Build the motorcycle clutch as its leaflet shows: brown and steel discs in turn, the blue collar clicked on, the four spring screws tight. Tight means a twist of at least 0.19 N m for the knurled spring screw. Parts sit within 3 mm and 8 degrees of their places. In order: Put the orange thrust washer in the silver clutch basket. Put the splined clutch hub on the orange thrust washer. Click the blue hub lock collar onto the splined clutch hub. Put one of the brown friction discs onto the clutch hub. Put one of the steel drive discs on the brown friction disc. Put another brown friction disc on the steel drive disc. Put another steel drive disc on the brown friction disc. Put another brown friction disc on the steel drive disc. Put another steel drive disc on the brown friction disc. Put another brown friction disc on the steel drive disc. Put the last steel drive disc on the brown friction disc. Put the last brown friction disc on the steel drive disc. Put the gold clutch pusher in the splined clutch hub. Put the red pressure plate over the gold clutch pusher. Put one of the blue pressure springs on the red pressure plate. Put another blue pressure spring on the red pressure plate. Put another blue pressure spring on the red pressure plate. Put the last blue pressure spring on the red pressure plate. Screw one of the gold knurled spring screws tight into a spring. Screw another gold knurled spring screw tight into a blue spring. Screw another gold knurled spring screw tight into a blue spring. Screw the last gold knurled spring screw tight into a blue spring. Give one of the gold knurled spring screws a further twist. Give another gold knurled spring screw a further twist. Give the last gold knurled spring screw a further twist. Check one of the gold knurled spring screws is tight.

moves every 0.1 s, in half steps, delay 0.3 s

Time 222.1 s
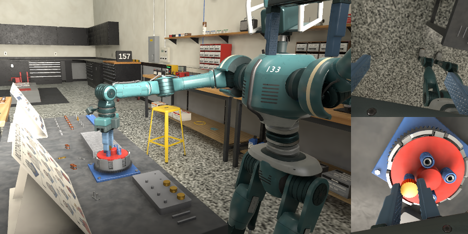C513 R434594504500600500543500590023e486540558 L549502368500600500454500589110e613473396

R500500500500610500500
R500500500500610500500
R500500500500612500500e500500500
R500500500500610500500
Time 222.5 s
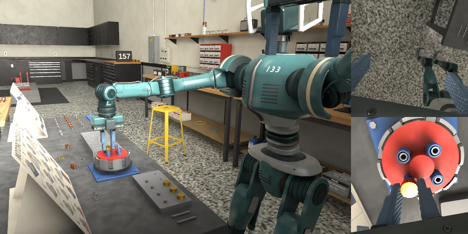C513 R434595503500600500595500531023e486541558 L548502368500600500454500589110e613473396

R500500500498586500500
R500500500500544500500
hold
R502500500500502500500
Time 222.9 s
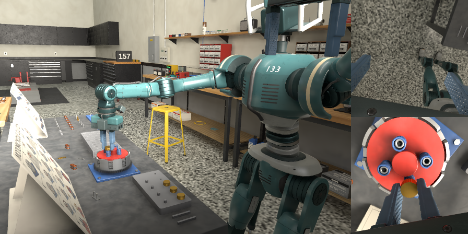C513 R433595504499600500591501459023e486542558 L548502368500600500454500589110e613473396

hold
hold
R500500500500500500515
R500500500500500500508
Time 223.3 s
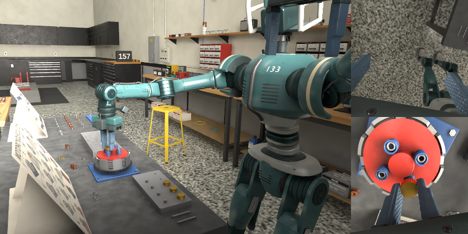C513 R434595504499600500589501454023e486542558 L548502368500600500454500589110e613473396

hold
hold
R500500500
hold
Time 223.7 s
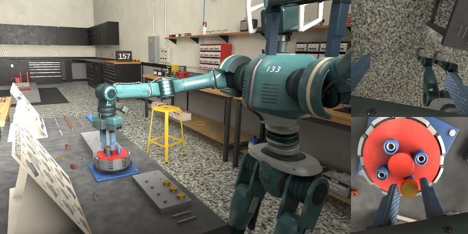C513 R434595503499600500589501454031e486542557 L549502368500600500454500589110e613473396

hold
R500486500
R503474497500494500500
R524472487500468500500
R547484473500436500505
R558496467500416500500
R560504466500406500500e499500506
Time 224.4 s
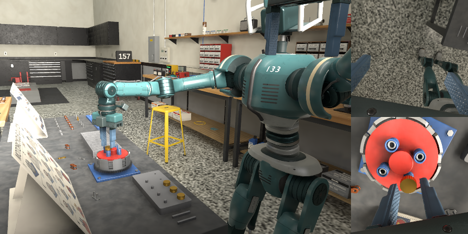C513 R436590502499600500593501462031e486541558 L549502368500600500454500589110e613473396

R559508468502402500500
R555508469500402500500
R554512467500402498500
R551512470500404500500
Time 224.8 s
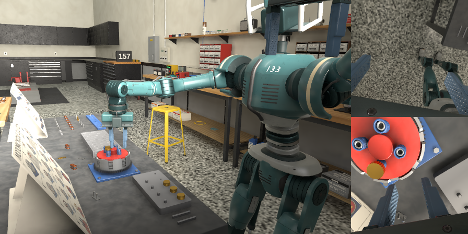C513 R448590495499600500596501527036e486541560 L549502368500600500454500589110e613473396

R551512470500402500500e500502492
R549512471502402500500e499498488
R549512471502402500500e499498486
R549514471500402500500e501504485
